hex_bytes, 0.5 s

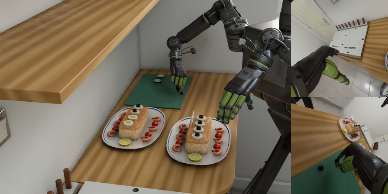R 133 797 1763, -15 99 -4, 28 0 -96, 4, tips 15 34 124, 16 60 126, 7 44 69, -10 41 61, -22 40 56. L 243 540 1017, 0 100 0, 85 0 53, 96, tips 15 12 123, 21 -106 124, 4 -106 125, -13 -107 122, -28 -104 102. Base. Camera 858, -2 43 90, 100 4 0

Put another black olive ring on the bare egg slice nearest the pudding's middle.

360B42657800800800FFF8008008008008008008008008008008008008008008007FF7FA802800800800000800800800800800800800800800800800800800800800800800800
